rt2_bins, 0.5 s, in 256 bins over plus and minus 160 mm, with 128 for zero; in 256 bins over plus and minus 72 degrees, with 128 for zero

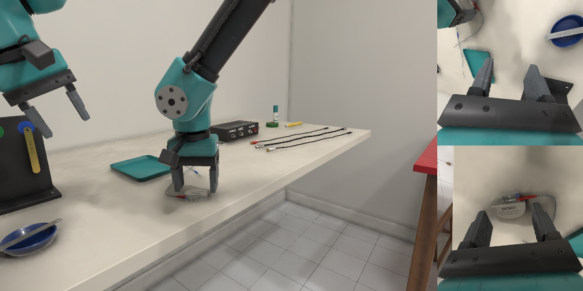R 655 11 25, 4 -3 -100, 62 79 0, 65. L 683 230 179, 1 -36 -93, -7 93 -36, 50. Camera 190 211 237, 85 -47 -25, -49 -87 -3

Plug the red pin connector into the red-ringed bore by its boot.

0 99 141 167 128 127 128 37 128 128 128 128 128 128 118
